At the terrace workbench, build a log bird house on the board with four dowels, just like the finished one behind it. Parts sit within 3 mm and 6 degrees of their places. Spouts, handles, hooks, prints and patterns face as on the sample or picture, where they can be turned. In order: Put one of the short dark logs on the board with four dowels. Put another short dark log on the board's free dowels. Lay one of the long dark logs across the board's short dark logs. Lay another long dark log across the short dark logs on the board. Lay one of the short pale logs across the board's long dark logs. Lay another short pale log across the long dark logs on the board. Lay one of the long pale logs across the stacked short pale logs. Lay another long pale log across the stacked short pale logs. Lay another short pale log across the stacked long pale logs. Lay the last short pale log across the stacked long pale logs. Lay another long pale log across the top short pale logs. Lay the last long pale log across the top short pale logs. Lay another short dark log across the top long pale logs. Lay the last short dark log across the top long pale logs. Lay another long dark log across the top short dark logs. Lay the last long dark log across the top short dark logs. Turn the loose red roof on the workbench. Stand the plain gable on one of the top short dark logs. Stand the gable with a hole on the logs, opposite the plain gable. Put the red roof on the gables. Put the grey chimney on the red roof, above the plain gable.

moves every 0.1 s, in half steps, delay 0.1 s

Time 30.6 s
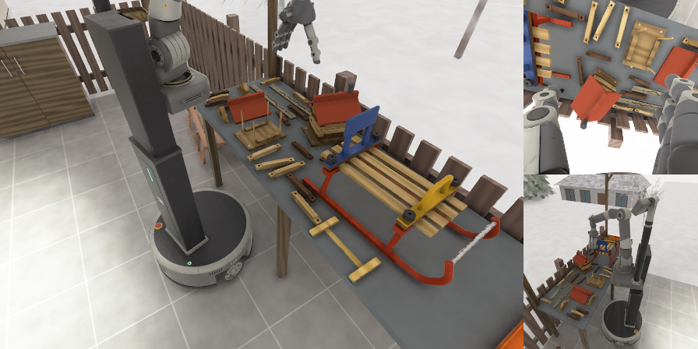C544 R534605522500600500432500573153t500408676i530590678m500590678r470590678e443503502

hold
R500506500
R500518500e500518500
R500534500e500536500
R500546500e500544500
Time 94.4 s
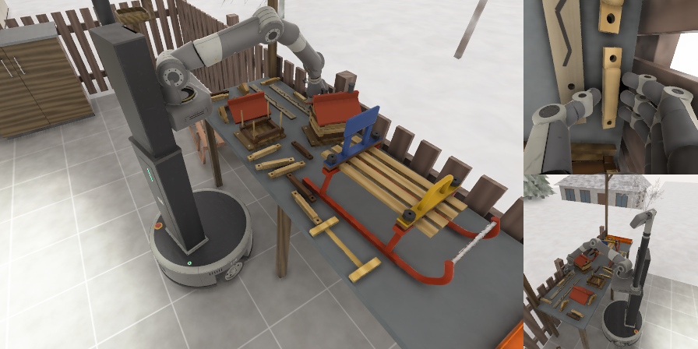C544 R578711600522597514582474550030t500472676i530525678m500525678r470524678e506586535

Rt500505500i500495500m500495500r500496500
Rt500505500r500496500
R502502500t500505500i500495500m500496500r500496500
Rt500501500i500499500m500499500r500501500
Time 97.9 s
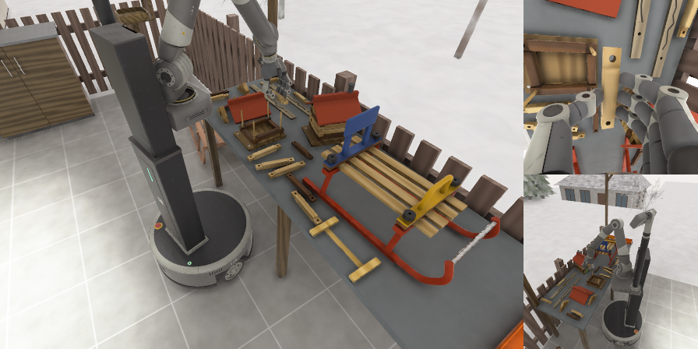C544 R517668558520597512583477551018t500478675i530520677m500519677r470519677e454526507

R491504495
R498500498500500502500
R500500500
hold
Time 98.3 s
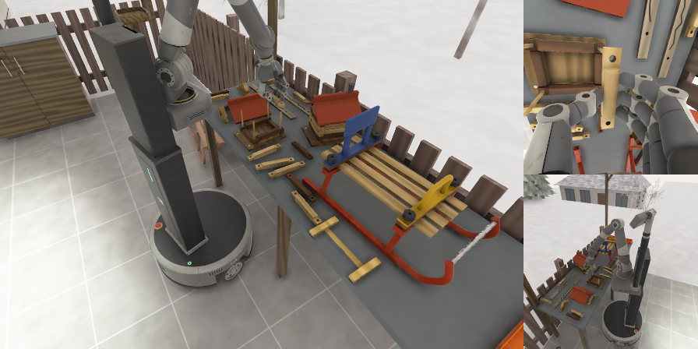C544 R514669556519598511583478551018t500478675i530520677m500519677r470519677e453525507

R500502500
R500510500
R500520500498500502500e522510501
R500532500
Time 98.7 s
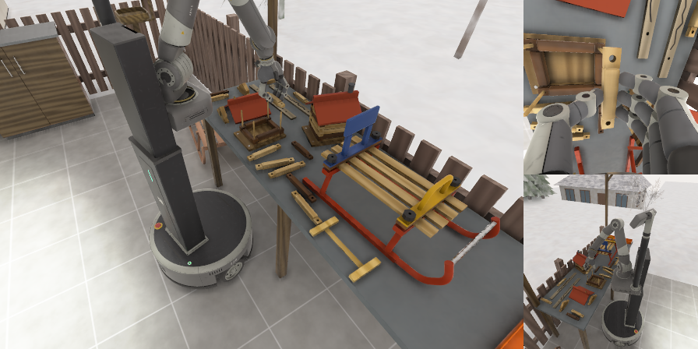C544 R514670556519598511583478551018t500478675i530520677m500519677r470519677e454526507

R500542500
R500544502
R500546500
R500560500
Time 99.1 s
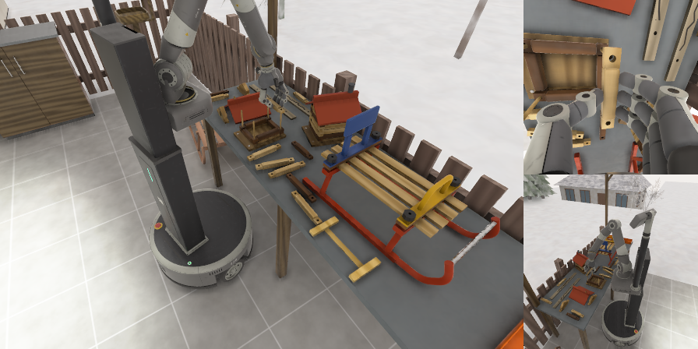C544 R514679556518598510583479552018t500478675i530520677m500519677r470519677e462529510

R500574500
R500576502
R502566502
R502546500
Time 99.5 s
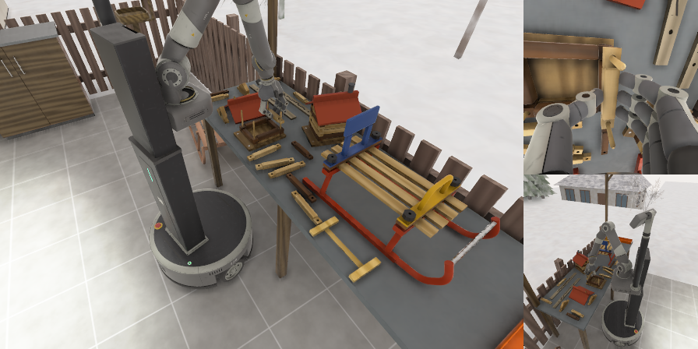C544 R514694556517598510583480551018t500478675i530520677m500519677r470519677e472536521

R502526500
R502512500
hold
hold
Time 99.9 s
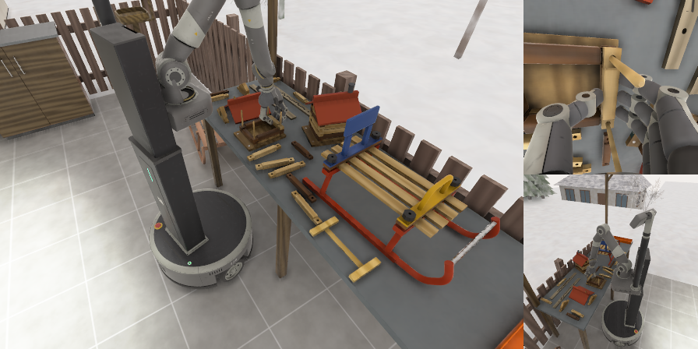C544 R514701556518598510583479551018t500478675i530519677m500519677r470519677e474540530

Rt500521491i500490497m500490497r500490497
Rt500508497i500496499m500496499r500496499
Rt500499500i500501500m500501500r500501500
Rt500498500i500502500m500502500r500502500
Rt500497500i500503500m500503500r500503500
Rt500497500i500504500m500504500r500504500
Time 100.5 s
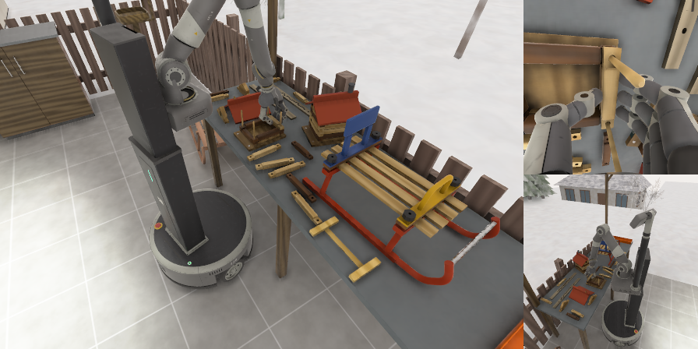C544 R514701556518598510583479551022t500475676i530521678m500521678r470520677e474540531

Ri500503500
Rt500498500
Rt500499500
Ri500501500m500501500r500501500
Rm500501500r500502500
Ri500501500m500501500
Rm500501500
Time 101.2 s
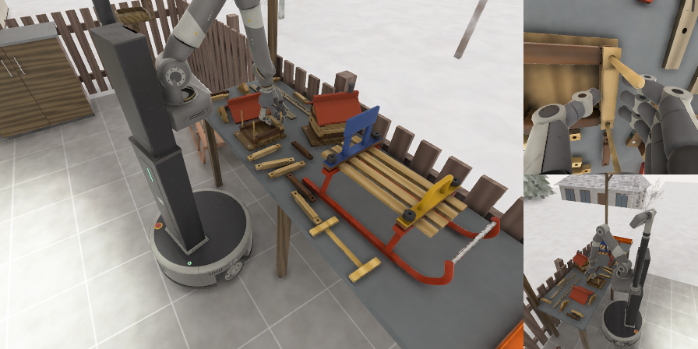C544 R514701556518598510583479551029t500472676i530525678m500525678r470525678e475540531

R500498500i500501500
R500490500
R500480502t500499500
R501462504
R505442511
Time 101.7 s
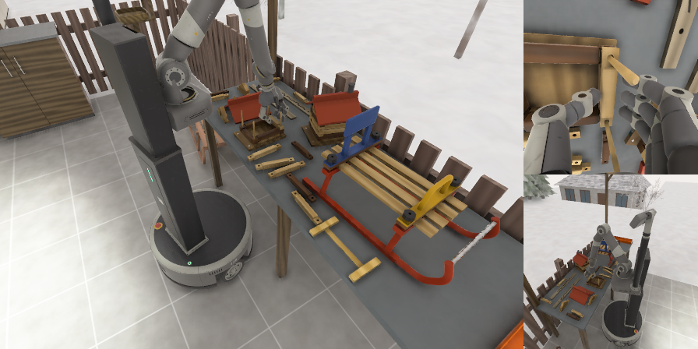C544 R514699556518598510583479551030t500472676i530526678m500526678r470526678e474539528

R513426524500500502500
R519418539499498506500
R527420554497498506500e490490456
R531428565497496506500
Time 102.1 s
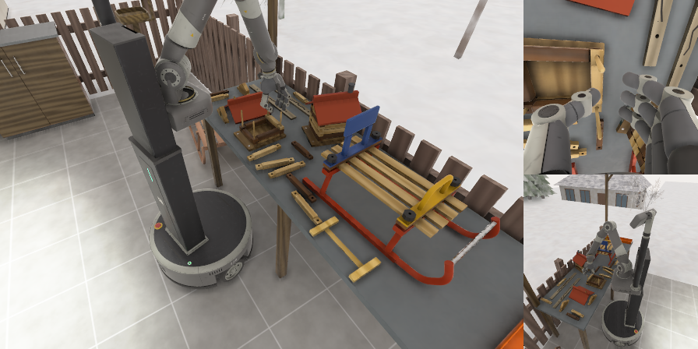C544 R517684561517598510583481552031t500472676i530526678m500526678r470526678e469533515

R536450578497496508500
R540472588497496510500
R545488595495496507500
R545494595495496507500
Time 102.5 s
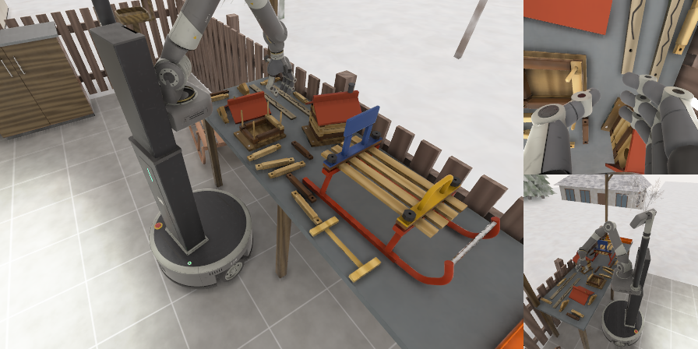C544 R524672578511599507583487555031t500472676i530526678m500526678r470526678e473536515

R543496595495496507500
R543496593495496505500
R544496591497496506500e545560557
R542496589497496506500e540564558
